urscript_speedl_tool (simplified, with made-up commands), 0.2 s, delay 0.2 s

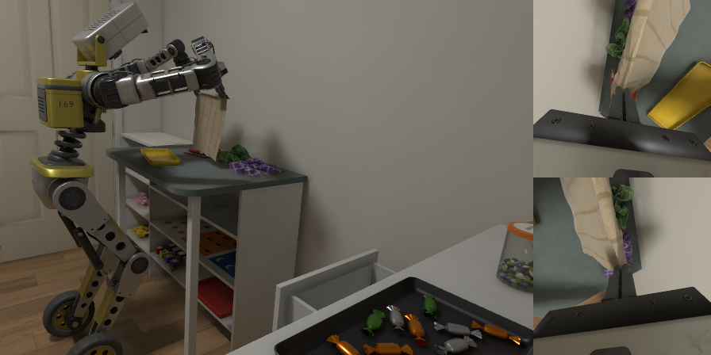R -183 23 1550, 40 85 34, 65 -52 55, 2. L -317 22 1709, 40 85 33, -65 52 -55, 2. Base. Camera 1142, 2 23 97, 100 -7 0

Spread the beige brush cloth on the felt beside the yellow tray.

right: speedl(in_tool([-0.182, 0.009, 0.022, 0.00, 0.00, 0.00]), a=5)
right: rq_move(246)
left: speedl(in_tool([0.180, -0.013, 0.024, 0.00, 0.00, 0.00]), a=5)
left: rq_move(246)
set_base([0.000, 0.000, 0.00])
